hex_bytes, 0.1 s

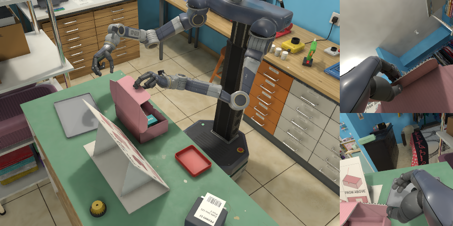R -289 846 1231, 31 61 -73, -92 0 -39, 40, tips 15 19 124, 24 75 125, 6 74 125, -10 40 66, -22 39 60. L -123 838 1098, -78 28 -56, 23 96 16, 3, tips 16 -41 123, 24 -59 126, 7 -59 126, -10 -43 56, -22 -41 51. Base. Camera 1068, 2 67 74, 100 -3 0

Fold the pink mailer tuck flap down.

8008008008008008009478008008008008008008008008008008008008008008008007D17F97898007FED467FF8247FF7FB7DC7FE8007DB7FD801802814802813814800800800
